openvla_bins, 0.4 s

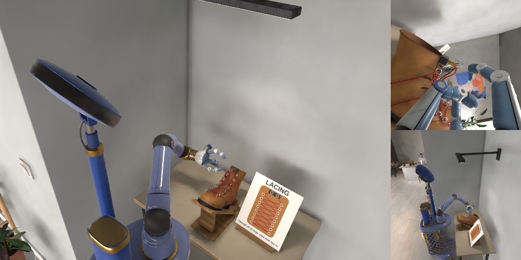R 138 174 1647, 88 23 -42, -35 -32 -88, 51, tips 0 29 102, 31 17 146, -31 18 147. Base. Camera 2174, 2 -82 -57

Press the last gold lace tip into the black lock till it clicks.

122 126 130 126 128 128 91 128 128 128 128 128 128 128 128 128 128 128 128
